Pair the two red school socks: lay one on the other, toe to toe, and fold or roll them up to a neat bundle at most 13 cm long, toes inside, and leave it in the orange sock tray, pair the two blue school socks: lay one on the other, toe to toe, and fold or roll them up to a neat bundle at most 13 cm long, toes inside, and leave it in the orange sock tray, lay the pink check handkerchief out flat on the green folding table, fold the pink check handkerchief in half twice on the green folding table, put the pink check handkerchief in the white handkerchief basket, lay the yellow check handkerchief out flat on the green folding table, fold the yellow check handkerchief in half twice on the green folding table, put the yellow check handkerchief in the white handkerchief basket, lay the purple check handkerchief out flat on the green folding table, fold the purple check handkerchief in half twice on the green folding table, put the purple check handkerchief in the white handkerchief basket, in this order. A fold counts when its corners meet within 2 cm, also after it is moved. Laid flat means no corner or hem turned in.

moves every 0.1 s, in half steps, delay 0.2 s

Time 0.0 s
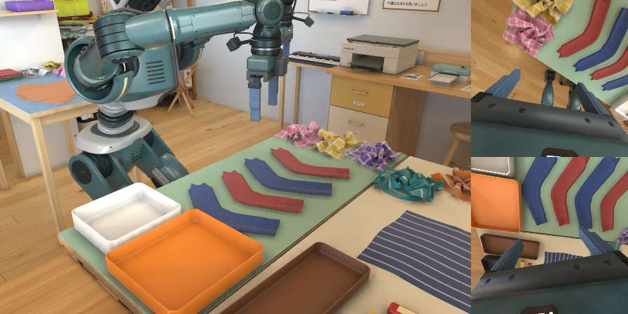C525 R519573466500600499537501593110e446530450 L539572578501600500463500407110e517531648

hold
B502502495
B508508483
B517516467
B525522452
B531527440
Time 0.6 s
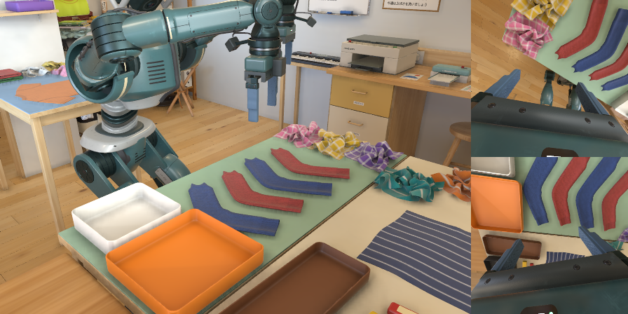C525 R518572464500600499540501592110e445530450 L542572575501600500460500408110e521531647

B533529435
B533530434
B530527440
B526523449
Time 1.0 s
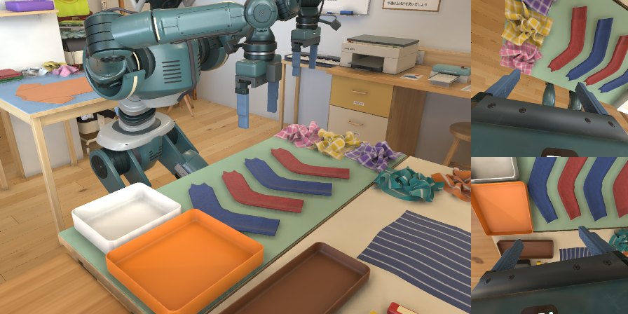C525 R514573453500600499556501583110e441530452 L559572557501600500444500417110e548531633

B520517461
B511510477
hold
hold
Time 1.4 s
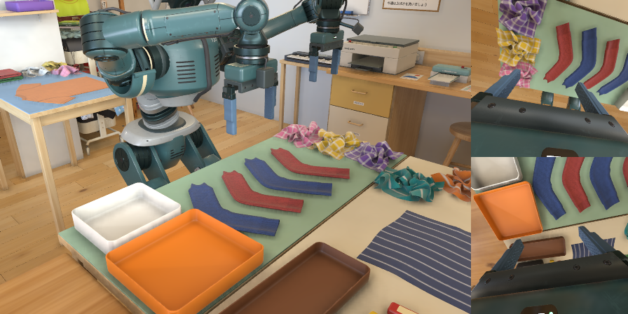C525 R511573445500600499567501575110e437530455 L568572543500600500433500425110e571531617

hold
hold
hold
hold
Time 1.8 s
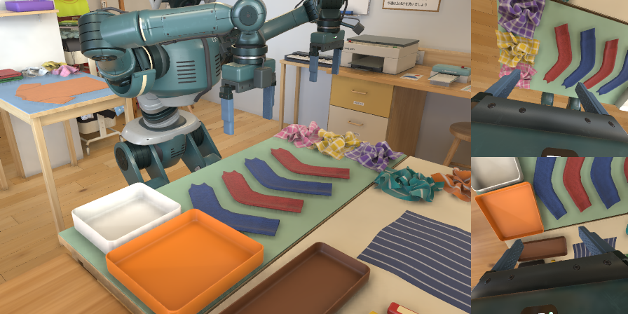C525 R510573444500600499568501574110e436530455 L569572542500600500432500426110e573531615

R498502516500496500500 L494502484500504500500
R496504532500492500494 L487504468500508500494
R493508544500490500500 L483508454500512500500
R493510554500486500492 L480510448500516500490
R492512564500484500500 L476514438500518500500
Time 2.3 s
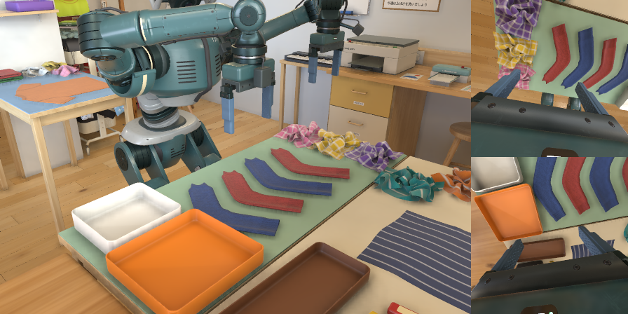C525 R509573447500600499566501575110e435530455 L568572539500600500431500428110e573530612

R490516572502482500494 L474518430500520500494
R489522578502478500500 L472524423500524500500e488500425
R488526581502478500493 L470526422498526500493e484502424
R488530581502476500500 L470530422498526500500e482510425
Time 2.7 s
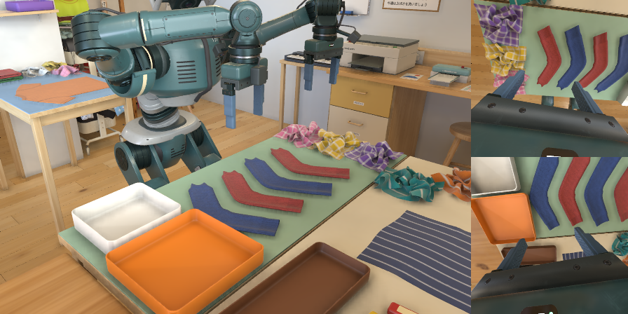C525 R507576461500600499556501583093e433530455 L563575525500600500421500438093e572530598

R488534580502476500494 L470534424500528500494e479516427
R490536572500476500500 L473536429500528500500e478518433
R491536570500476498494 L474538432498526500494
R492538566502476499500e518502502 L475540436498526500500
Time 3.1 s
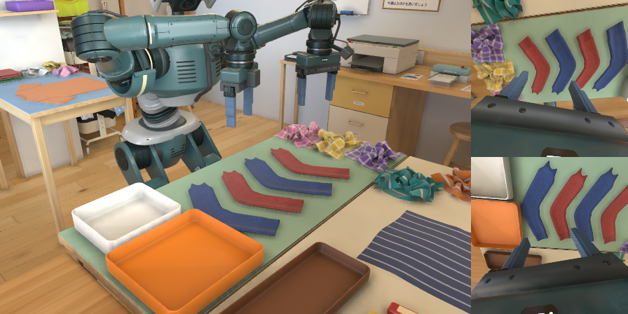C525 R505582476500600499542501591082e434530455 L557581510500600500412500453082e568532582

R490542564502476500493 L474542440500528500493
R491546560502476500500 L477546445500528500500
R492548556502476500494 L478548449498526501494
R494546550500476500500 L481548454498526500500
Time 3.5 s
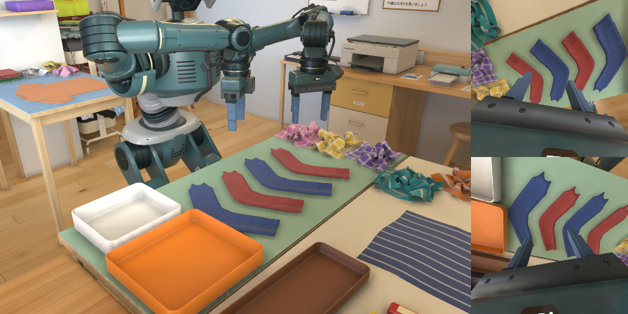C525 R502591493500600499523501597067e438531455 L551591494500600500403501475066e563537568

R493548546500476500493 L482550458500528500494
R494550540500476500500 L483550463500526500500
R495552538500476500494 L484550465498526500493e475526469
R495552536502476500500e532518506 L485552471498526500500e478526474
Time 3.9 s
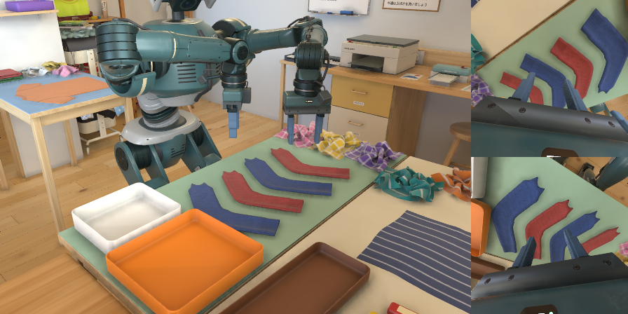C525 R501600503500600500507500600056e445535456 L547600484500600500400500493056e557545557

R495552530502476500494 L486554476500526500495e477532476
R496554524500478500500 L486554480500526500500e481536479
R497554522500480498500 L488554483500524500500e482534483
R498552518500486498500 L491554487498518500500e487532486
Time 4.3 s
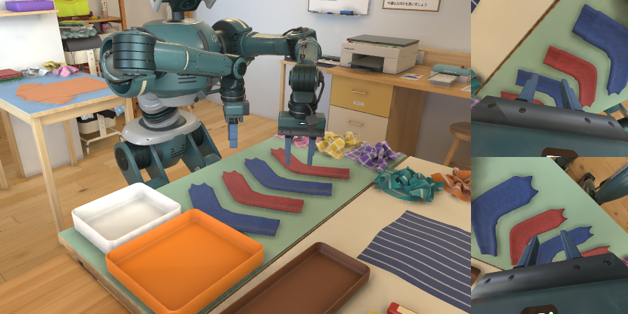C525 R500613512500600500486500599041e452539457 L543613477500600500401500515042e551552551

R499554514500490500500 L492554492498510500500e490530489
R499552510500492500500 L493552494500506500500
R499544506500494500500 L497546495500506500497
R499536504500496500500 L497538497500506500497
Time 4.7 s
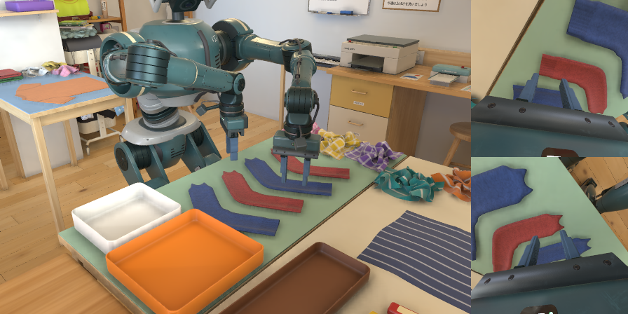C525 R499624515500600500476500597041e458546458 L541624474500600500404500528042e548559548

R501530504500496500500 L499530498
R500516502 L500516500
L500504500
R500500500
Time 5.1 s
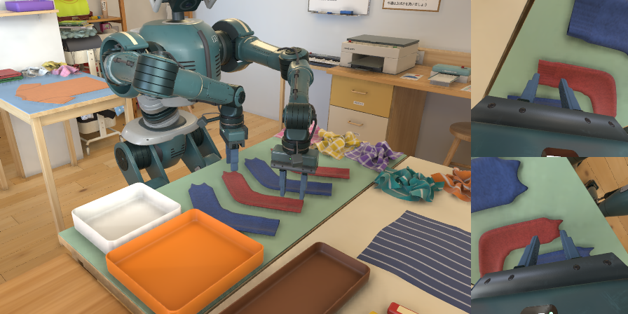C525 R499633517500600500471500596041e461551459 L540633473500600500405500532039e546564546

hold
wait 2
R500504500 L500504500
R500510498 L498510501
R500514498 L498516501
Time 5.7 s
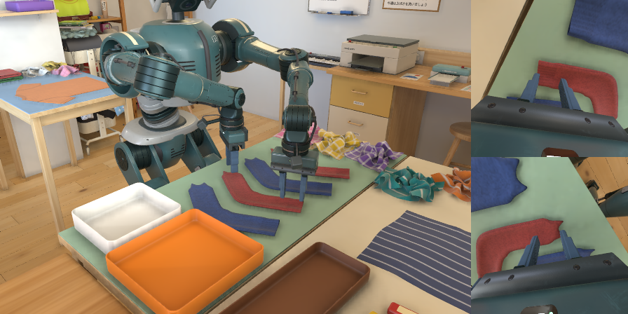C525 R499634517500600500471500596041e461551459 L540634473500600500405500532039e546565546

R500516498 L498516501
R500518498 L498516501
R500518498 L498516501
R500514498 L498516501
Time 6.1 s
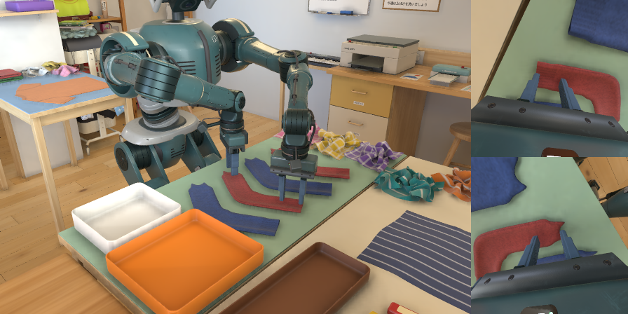C525 R499636517500600500471500596041e461553459 L540637473500600500405500532039e546566546

R500510500 L498512501
R500506500 L498506500
R500502500500500500497
hold
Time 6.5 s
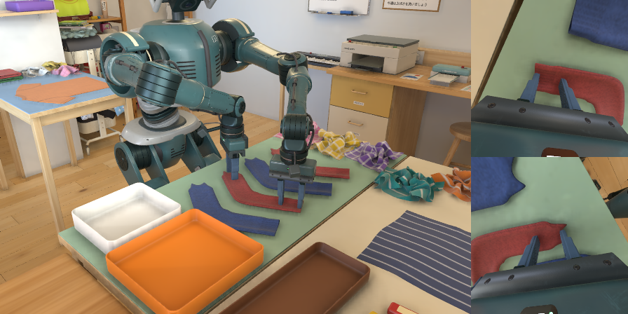C525 R499640516500600500471500596041e462555459 L539640474500600500405500532039e545568546

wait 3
R500504500 L500504500
R500506500500500500503 L500506500
R500506500 L500506500
hold
R500506500500500500497
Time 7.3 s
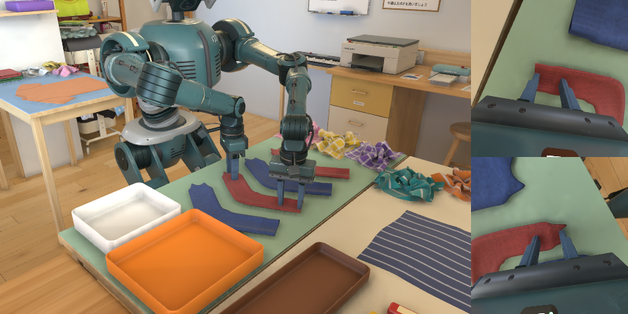C525 R500640516500600500471500596039e462555459 L539640474500600500405500532039e545568546

hold
hold
R498506500
hold
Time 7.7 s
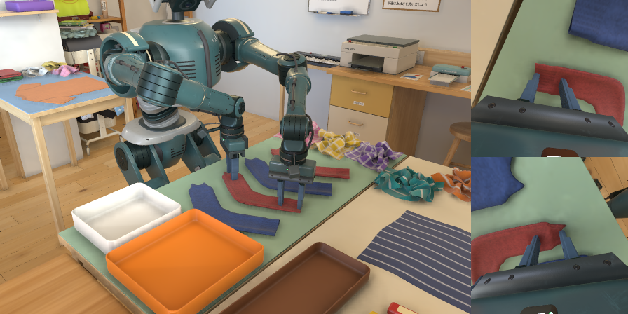C525 R500640516501600499471501596039e462555459 L539640474501600500405501532039e545568546

hold
R500504500502500500496 L500504500500502502495
R500504500502500500490 L500504500500502502490
hold
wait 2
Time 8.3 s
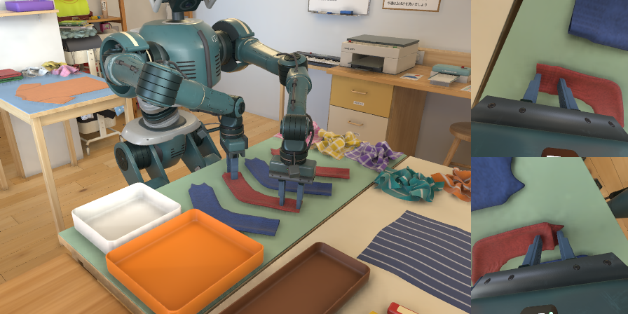C525 R500640516501600499471501596029e462555459 L539640474500600500406500533030e545568546

R498504500501500502496 L500504500500500500495
hold
hold
hold
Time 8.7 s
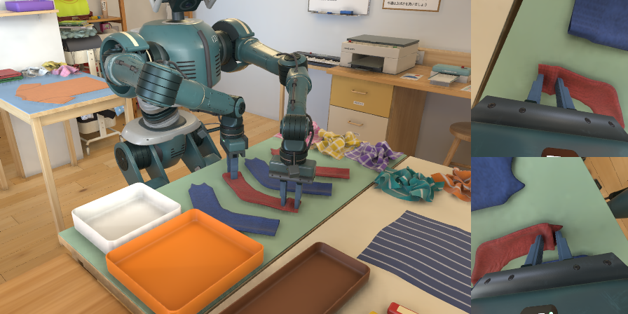C525 R500640516500600500471500596025e462555459 L539640473500600500406501533025e545568546

R498504501500500500494 L500504500502498500494
hold
L500504502500500502500
R500504500
L500504500500500500500
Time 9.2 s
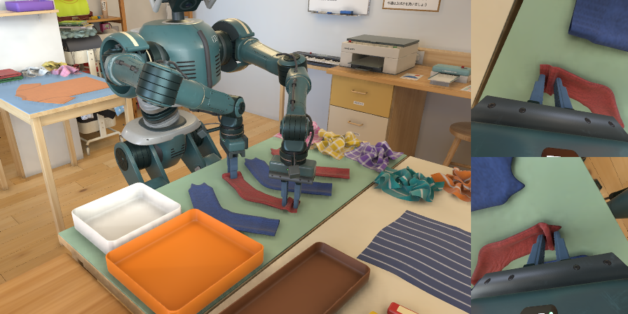C525 R499640516500600499471501596019e462555459 L539640473500600500405500532019e545568546

hold
hold
R500504500502500500495 L500504500500500500495
hold
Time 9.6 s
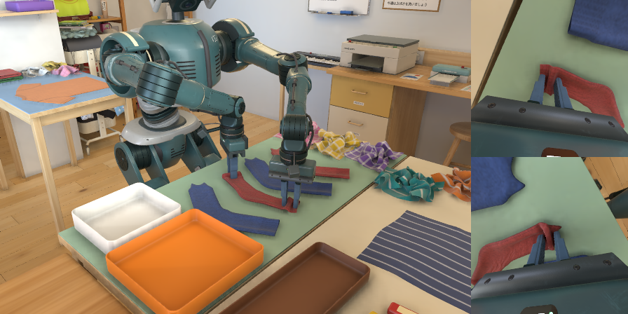C525 R500640516500600499471501596019e462555459 L539640474500600500405500533019e545568546

hold
hold
R498504501500500500495 L502504500500500502495
hold
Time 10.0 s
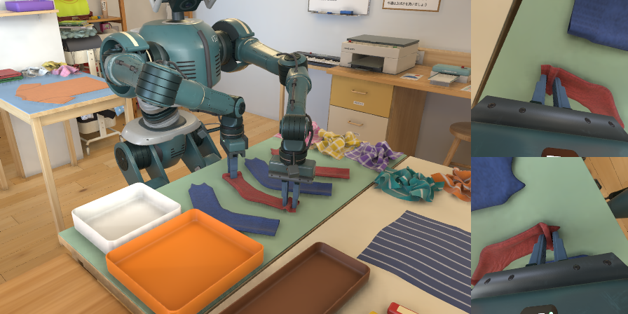C525 R500640516500600500471500596015e462555459 L539640474501600500406501533014e545568546

hold
hold
R500504502501500502497 L502504500502500500497
hold
R500504500502500500503
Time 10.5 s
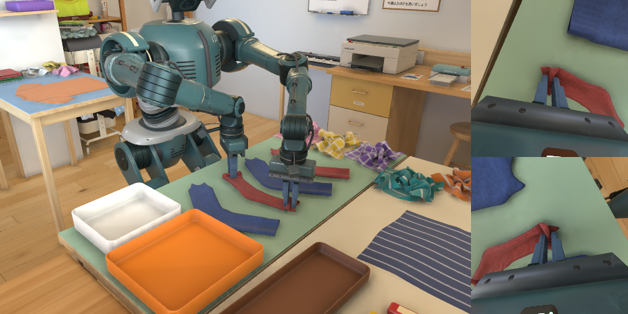C525 R500640516501600499471501596010e462555459 L539640474500600499406500533010e546568547

hold
R498504500500500500495
hold
hold
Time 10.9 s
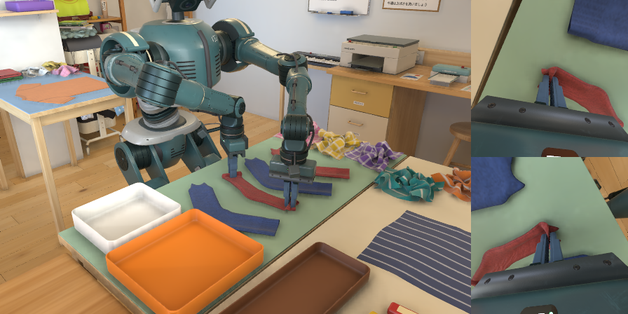C525 R500640516500600500471500596005e462555459 L539640474500600500406499533005e545568546

hold
hold
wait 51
R500496500 L500496500e500486500
R500486500 L500488502e504484501
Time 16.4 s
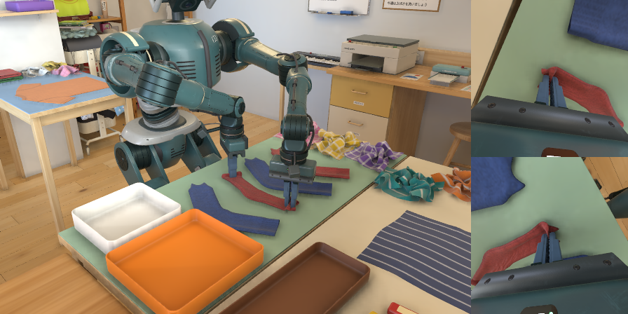C525 R500640516500600500471500596003e462555459 L539640474500600500406500533005e545568546

R502478500 L501478502
R504472501 L501472502
R504470499 L501470502
R502472499 L499472504500500498495
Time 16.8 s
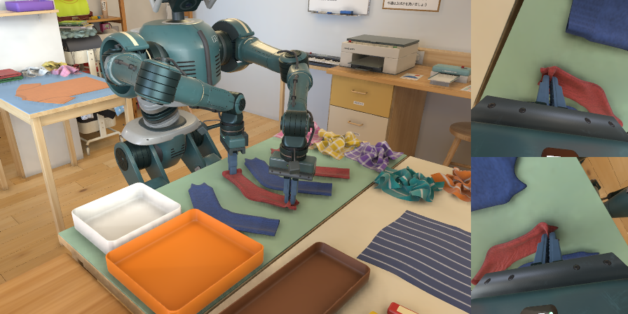C525 R500638516500600500471500596003e461554458 L539638474499600500406499533004e546566546

R502476499 L500476502
R502482500 L500480502
R502490500
L500496500
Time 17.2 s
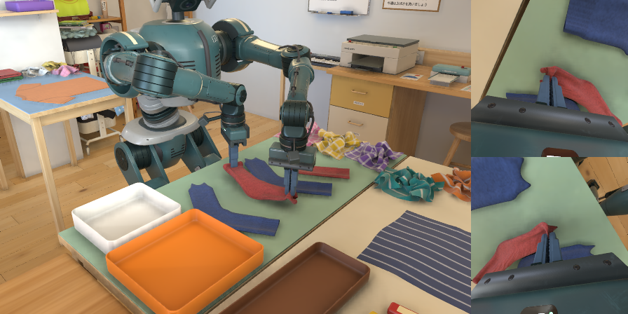C525 R500631516500600500471500596003e460550458 L539631475500600500406500533003e548562547

R500500500
hold
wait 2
R502492500 L501492502
R504480501 L501480504
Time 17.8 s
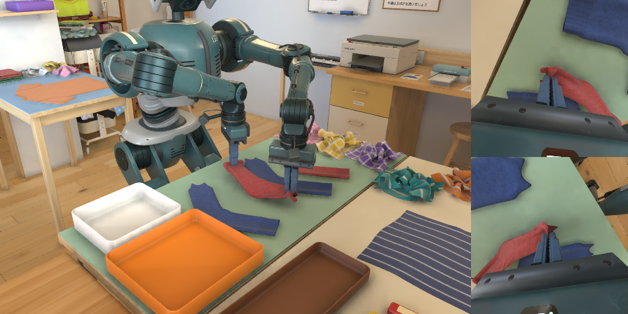C525 R501630516500600500471500596003e460549458 L539630475500600500406500533003e548562548

R506472501 L504470509
R509468504e501476504 L505466512
R513464507e504474507 L509464515
R516464510e508478508 L512466519
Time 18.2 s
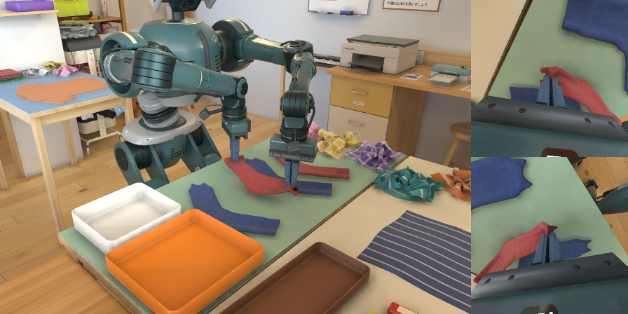C525 R501627516500600500471500596003e460547458 L539626476500600500406500533003e549559549

R519470513 L515472522
R521478516 L519478523
R524484520 L524484529
R530486526 L529486534e529482532
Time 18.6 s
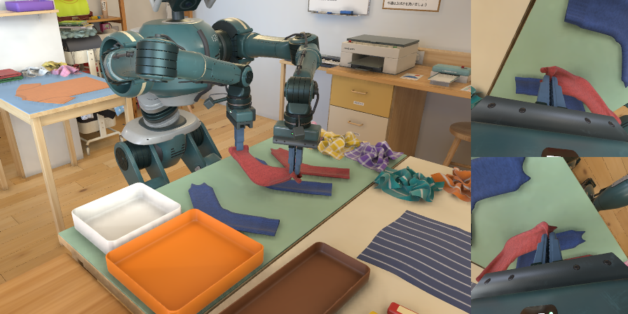C525 R505619519500600500471500596003e462543461 L542619480500600500406500533003e554555553

R533490531 L532490537
R535492534 L532492537
R533496533 L534496537500498500500
R533498533 L534498537
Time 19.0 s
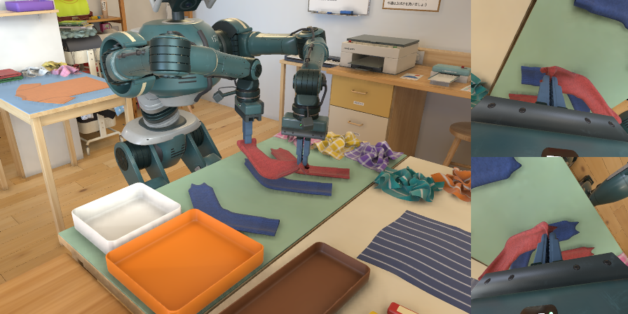C525 R511616524500600500471500596003e468542465 L547616487500600500406500533003e560551560

R533498533 L532500537500496500500
R531500533 L530502535500496500500
R531504531e530500530 L530504535502496500500e518494534
R530504528500498498500 L530504535502496500500
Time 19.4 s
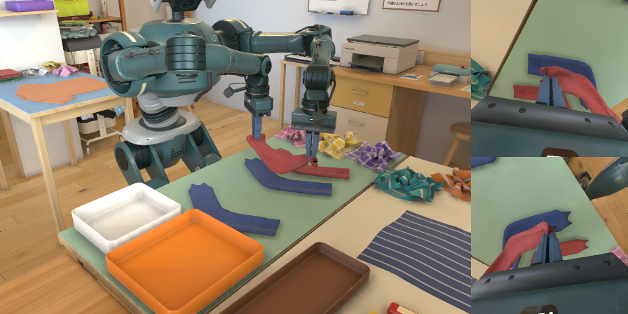C525 R519615532500600500471500596003e476542471 L555615496500600500405500531003e566551568

R526504527 L528504530500494500500
R523506524 L523504524
R518506519 L518506519500498500500
R513504514 L515506516500498500500
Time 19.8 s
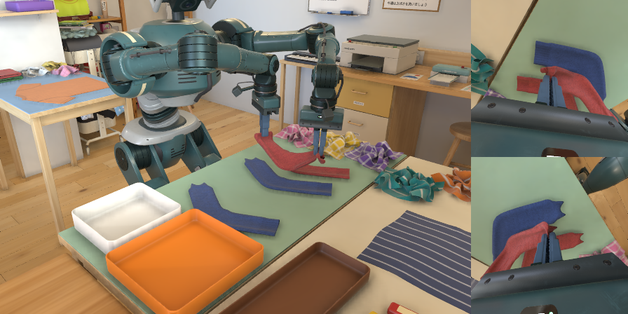C525 R524616538500600500470500595003e482543478 L561616502500600500404500528003e570550575

hold
R502500500500498500500
R500500500 L500500500
hold
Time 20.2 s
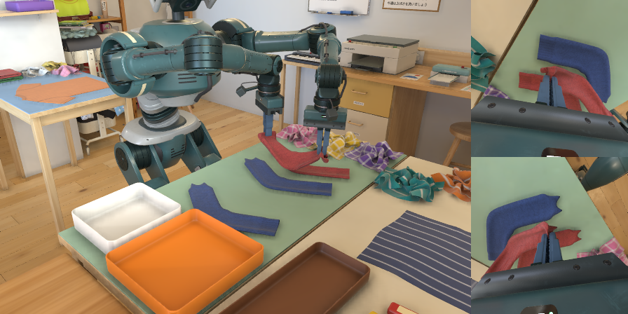C525 R527617541500600500470500595003e485544481 L564617505500600500404500526003e572551579

hold
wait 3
R503504503 L503502503
R507508506 L507506506
R510510511 L510510511
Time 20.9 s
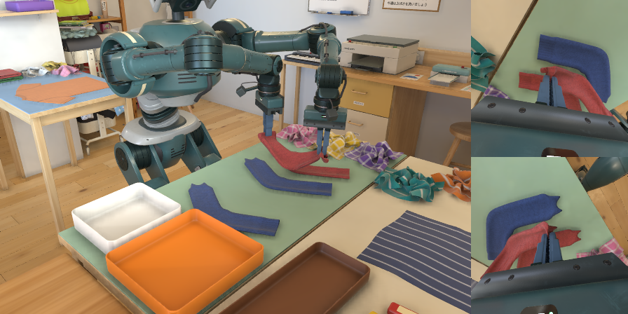C525 R527617541500600500469500595003e485544481 L564617505500600500404500526003e572551579

R513512514 L511514513
R515516516 L515516516
R516518517 L516518518
R518520517 L516518517
